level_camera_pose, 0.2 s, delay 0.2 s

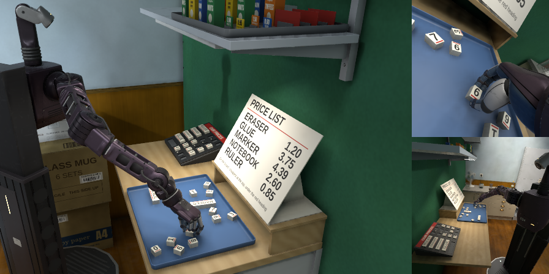R -43 734 933, -1 100 0, 96 1 -28, 22, tips 12 22 104, 20 56 105, 5 56 105, -8 34 54, -18 33 49. Base. Camera 758, 0 40 92, 100 -1 0
R489684483499600500596501472022t500500500i500500500m500500500r500500500l500500500 B500500500

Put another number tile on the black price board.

R489679484499600500596501472006t501514496i499493498m500494498r500500497l501501497
